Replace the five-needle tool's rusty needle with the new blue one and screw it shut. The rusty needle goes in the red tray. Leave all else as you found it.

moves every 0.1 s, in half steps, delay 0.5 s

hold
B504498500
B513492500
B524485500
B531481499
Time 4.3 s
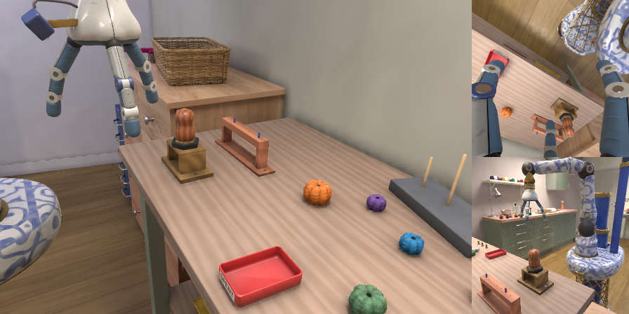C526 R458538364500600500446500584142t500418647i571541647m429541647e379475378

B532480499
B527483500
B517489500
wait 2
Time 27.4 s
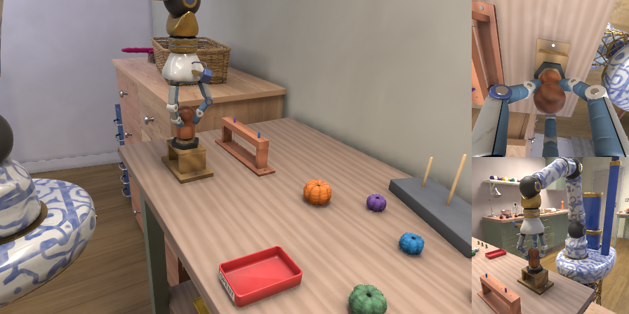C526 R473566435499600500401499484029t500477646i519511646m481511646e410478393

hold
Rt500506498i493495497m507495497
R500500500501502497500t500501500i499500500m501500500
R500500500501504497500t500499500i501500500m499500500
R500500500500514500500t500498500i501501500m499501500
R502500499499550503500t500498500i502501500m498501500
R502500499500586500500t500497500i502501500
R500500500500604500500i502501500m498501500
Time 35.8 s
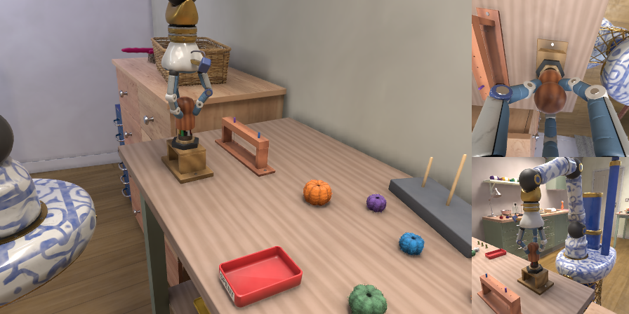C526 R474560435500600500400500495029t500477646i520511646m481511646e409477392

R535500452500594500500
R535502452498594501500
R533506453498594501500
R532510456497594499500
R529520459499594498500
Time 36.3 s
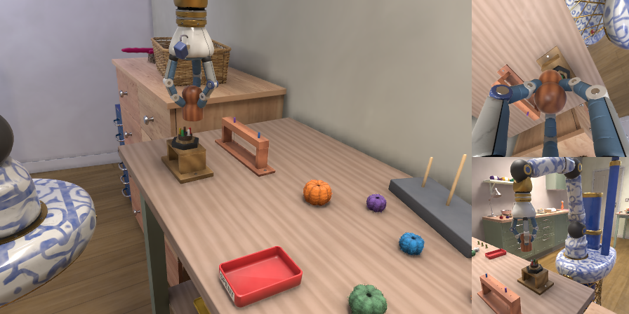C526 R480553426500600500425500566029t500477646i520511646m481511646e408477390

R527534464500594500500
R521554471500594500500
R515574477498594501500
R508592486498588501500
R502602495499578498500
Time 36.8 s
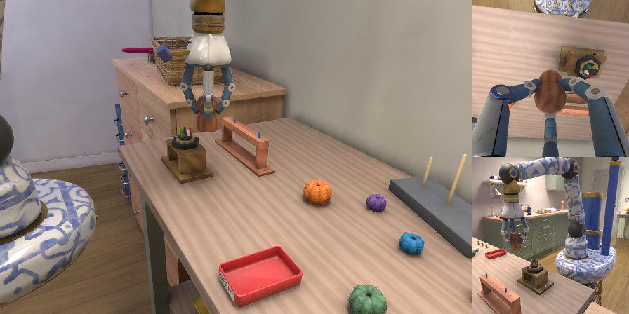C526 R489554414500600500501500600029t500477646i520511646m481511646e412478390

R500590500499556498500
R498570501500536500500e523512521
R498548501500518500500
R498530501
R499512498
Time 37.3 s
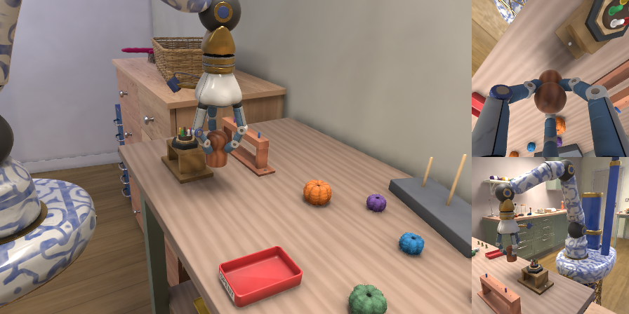C526 R493573408499600500575501567029t500477646i520511646m481511646e419480392

hold
hold
hold
R500500500t500506498i491495496m507496497
Rt500501500i499500500m501500500
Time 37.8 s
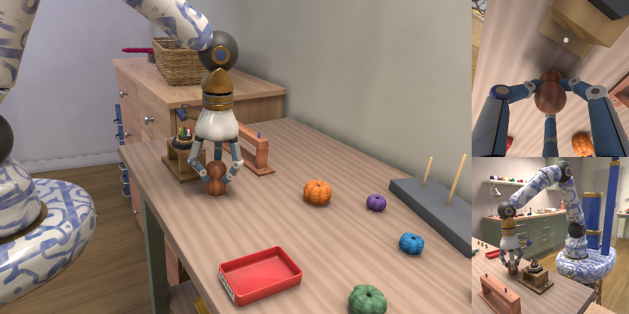C526 R493588408500600500588500547029t500477646i520511646m481511646e425483396

Rt500499500i501500500m499500500
Rt500498500i501500500m499501500
Rt500498500i502501500m498501500
Rt500497500
Rt500491500i508505500m492505500
Rt500491500i509505500m491505500
Rt500493500i507504500
Rm495503500
hold
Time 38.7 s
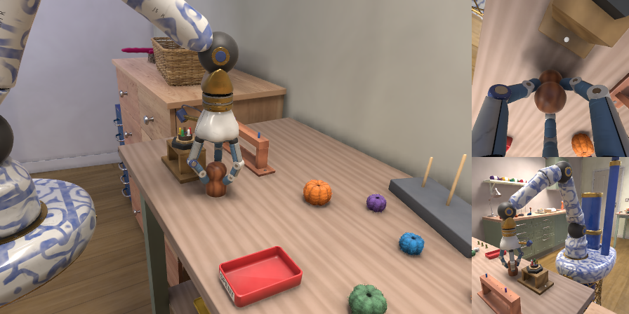C526 R493588408500600500588500548034t500474646i522513647m479512646e425483396

Rt500499500
R500486500
R500464500
R500444500
R500434500
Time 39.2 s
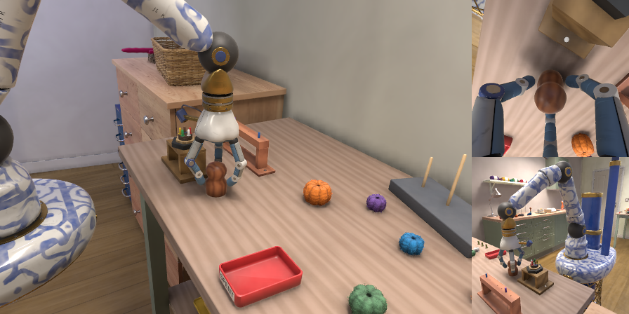C526 R493588408500600500588500548054t500465646i531518647m470517646e425483396

R500444500
R500472500
hold
hold
R500500500
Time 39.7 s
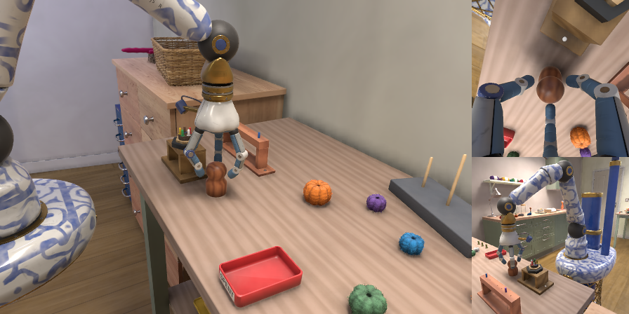C526 R493581408500600500588500548056t500464646i531518647m469518646e422482395

R496492506500494500500t500505500i495497500m505497500
R487482518500480500500t500511500i490494500m509494500
R477472535500456500500t500511500i489494500m510494500
R465468554502434499500t500512500i489494500m510494500
R455470567502418499500t500512500i489494500m511494500
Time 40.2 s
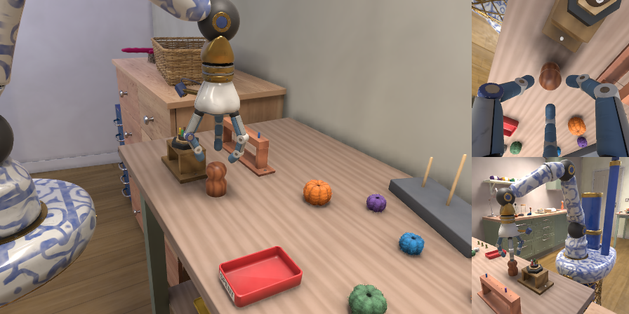C526 R493574408500600500588500548056t500464646i531518647m469518646e420481394

R452470572500412500500t500512500i490494500m511494500
R452472572500410500500t500505500i495497500m505497500
R451474572501410502500t500504500i496498499m505497500
R454482565501418502500t500503499i495497498m505497498
R465496554501434502500t500502500i498499500m502499500
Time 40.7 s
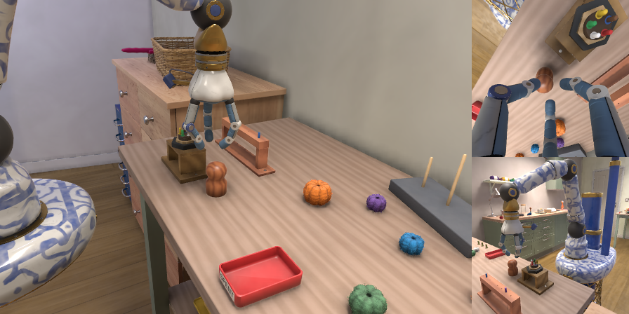C526 R489569415500600500570500571033t500476646i520512647m478512647e415479393

R478504536501456502500t500503499i495497498m505497498
R489504517500480500500t500500501i501500501m500500501
hold
Ri502501501
hold
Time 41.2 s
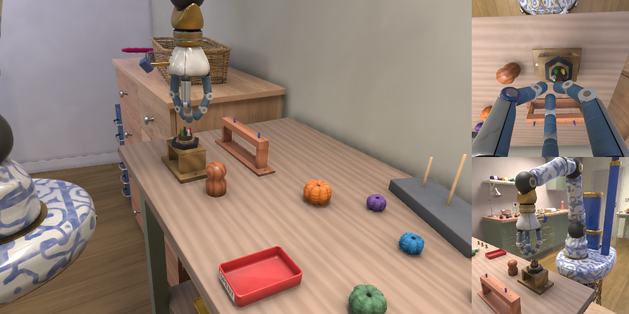C526 R476562433500600500498500600010t500487646i511506646m488507647e409478393

R500506500
R500520500
R500530500
R500532500
R499526498
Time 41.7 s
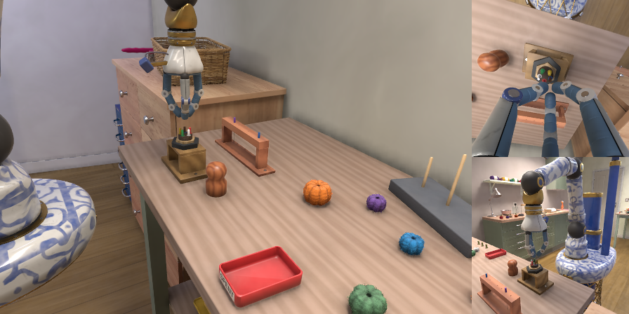C526 R473563438500600500478500598007t500488647i510505647m490506647e409478394

R500520500
R500512500
hold
hold
hold
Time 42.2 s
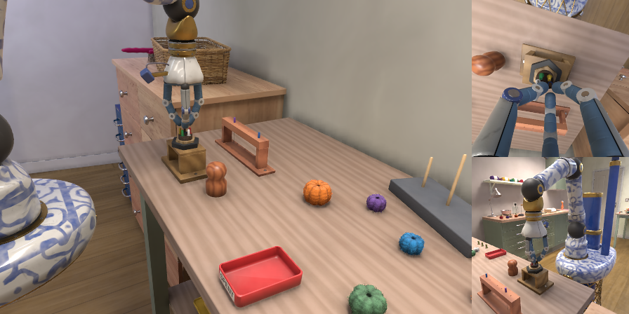C526 R473569438500600500478500598007t500488647i510506647m490506647e410478395

Rt500506500i495497500m505497500
hold
Rt500506500i495497500m505497500
Rt500503498i496498498m504498498
Rt500505496i493496495m507496495
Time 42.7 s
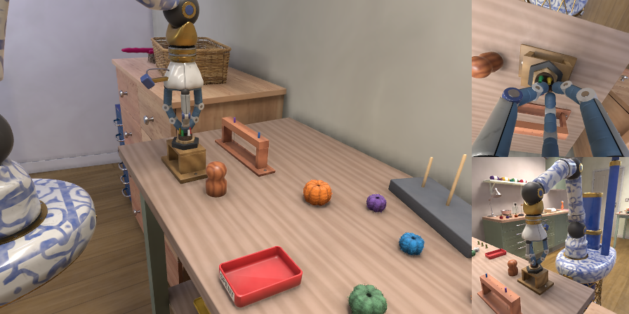C526 R473571438500600500478500598007t500488647i510506647m490506647e411478396

hold
R500496500
R500486500
R500472500
R499456498
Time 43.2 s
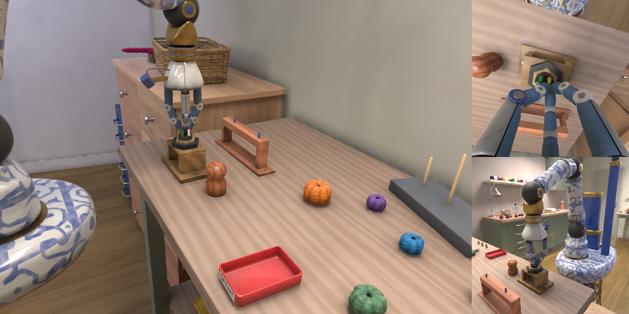C526 R473571438500600500478500598002t500491648i508504648m492504648e411478395

R500444500
R500438500
R501436502
R500440500
R500456500
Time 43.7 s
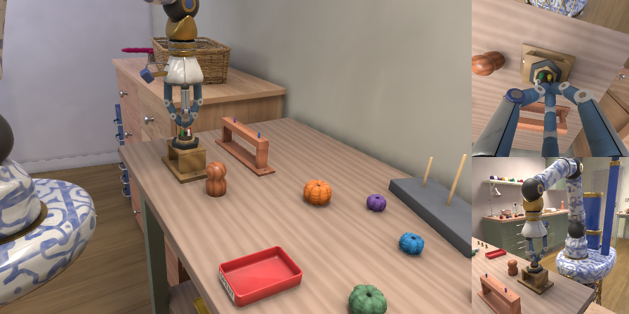C526 R473567438500600500478500598001t500492647i508504647m493504647e410478395

R500480500
hold
R500500500
hold
R503496492502506499500
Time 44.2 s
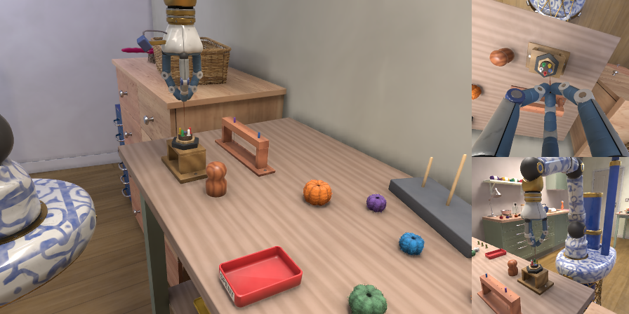C526 R473551438501600500478500598001t500492647i508504647m493504647e407477393

R509488477503516497500
R518490452506534493500
R527498425508552488500
R533508408510566488500
R538514398514574486500
R539516395517576487500
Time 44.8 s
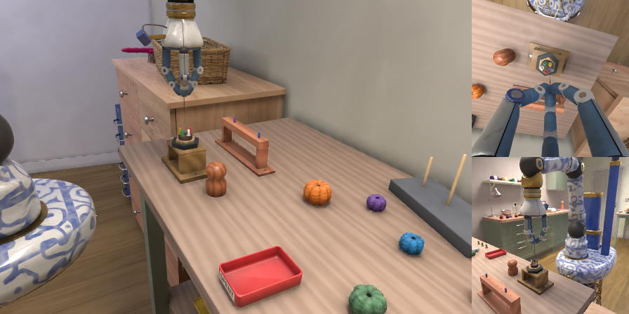C526 R473550437501600500481500598001t500492647i508504647m493504647e407477392

R538516393519576488500
R538516393522574490500
R538516393524574491500
R538516393525572493500
R539516395528572494500
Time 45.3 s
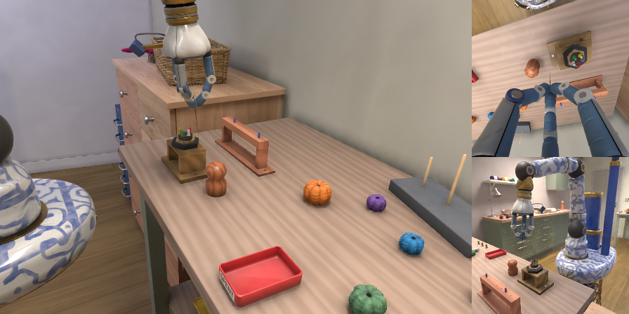C526 R482551416513599507534489593001t500492647i508504647m493504647e399475385

R541516394530572495500
R538516393532572494500
R538518393535570495500
R538520393537568496500
R539524395540566498500
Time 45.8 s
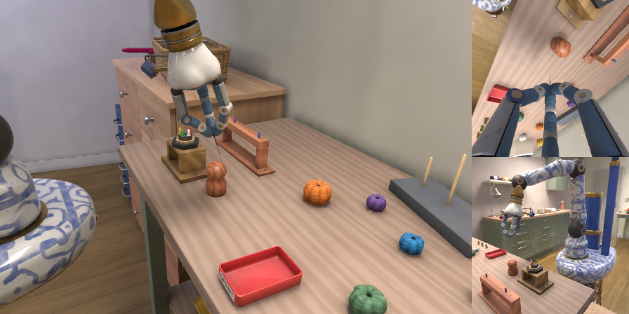C526 R492555388528595515582468547001t500492647i508504647m493504647e396475381

R537530400540562500500
R531538418534550500500
R522546445522534500500
R509540473511518500500
R503520490504508499500
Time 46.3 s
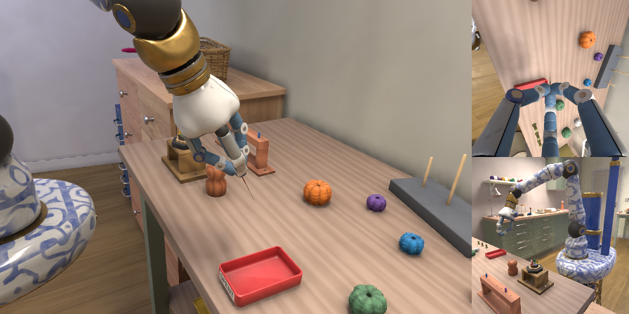C526 R503560360543587523590462477001t500492647i508504647m493504647e406476379

hold
hold
hold
hold
R503518501
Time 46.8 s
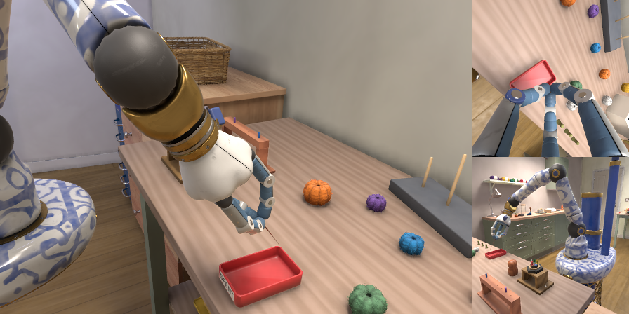C526 R509569345550582526576472442001t500492647i508504647m493504647e422481375

R505536502500502500500
R505544502500504500500
R501540502
R497532499
R495526498
R490522495
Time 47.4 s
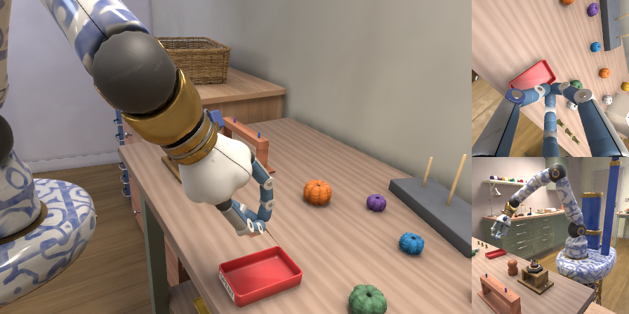C526 R509571345551582526576471441001t500492647i508504647m493504647e423481375

R485520493t500504498i493497496
R484518491
R485520493
R485520493
R487520494
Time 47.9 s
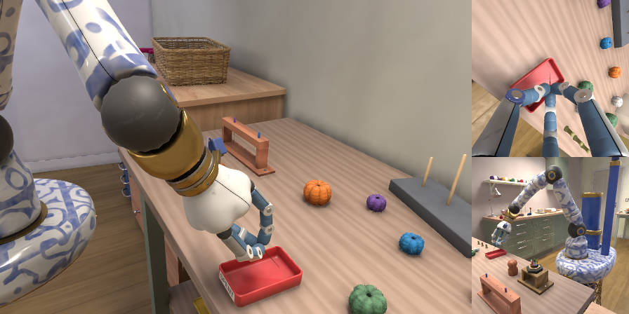C526 R510580345552582525575471440001t500492647i508504647m493504647e427483374

R492514497i495497497
Rt500504498i496498498m507497496
Rt500504499i497498499
hold
Rt500503499i498499499m505497498
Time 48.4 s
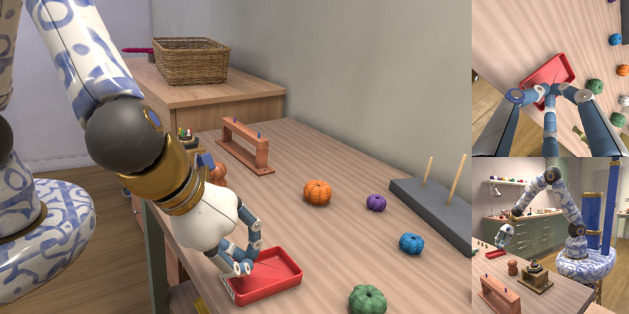C526 R506585343552582525575471440001t500491647i507504646m492504647e428484372

Rt500501499i499500499m501499499
Rt500500499i500500499m499500500
Rt500499500i501501500m499500500
Rt500498500i502501500m498501500
Rt500497499i502501500
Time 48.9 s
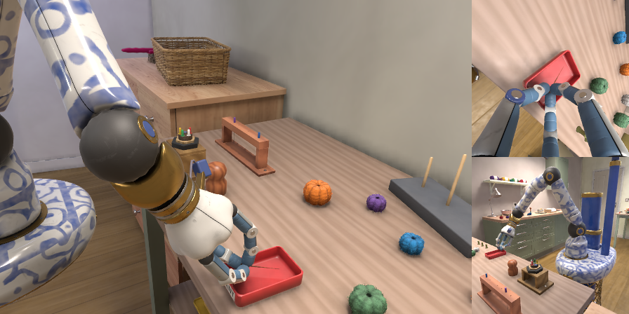C526 R505587343552582525575471440002t500490648i507504646m492505647e429484371

Rt500496499i503502500m497502499
hold
Rt500499500i503501501
Ri502501501
hold
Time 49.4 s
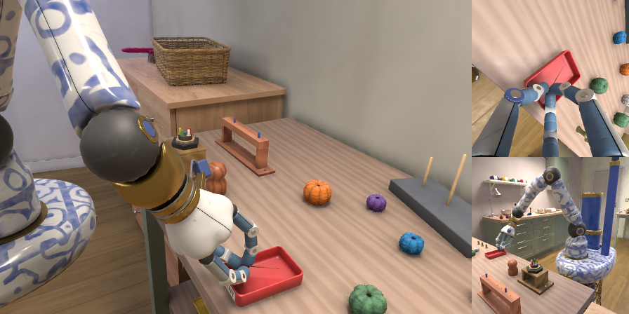C526 R505587343552582525575471440005t500489648i508505646m490505648e429484371

hold
hold
hold
R494474500496492500500
R490448508487482501500
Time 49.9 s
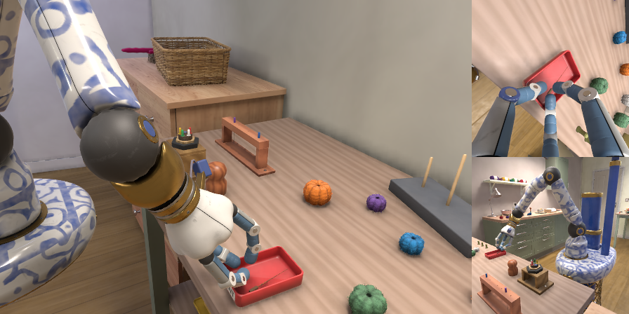C526 R505587343552582525575471440012t500485647i511506646m488507647e429484371

R493434537474464499500
R499436571464448501500
R509450595460438500500
R515466608460434502500
R519478612463432504500
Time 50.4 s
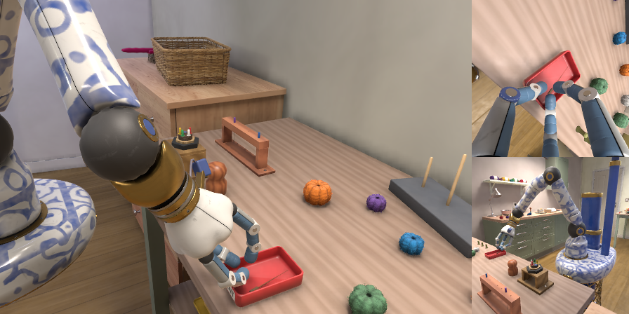C526 R504586343551582525576470442012t500486647i512507647m487507647e428484372

R520482614465430505500
R520482614467430504500
R520482614468430506500
R518484615471428507500
R520484614473428508500
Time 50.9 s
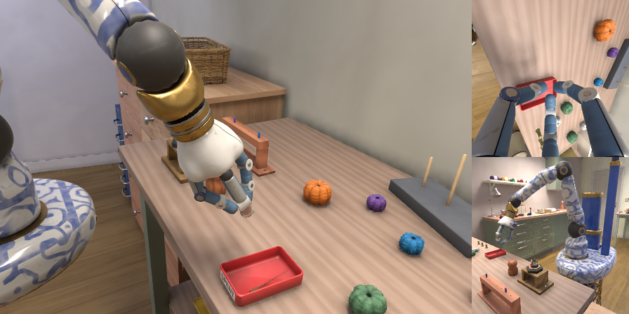C526 R505572361541589519591460492012t500486647i512507647m487507647e415478380

R519484612478428510500
R519482612478426510500
R519484612481426512500
R518484615483426513500e556536551
R519488612488428513500e559544554
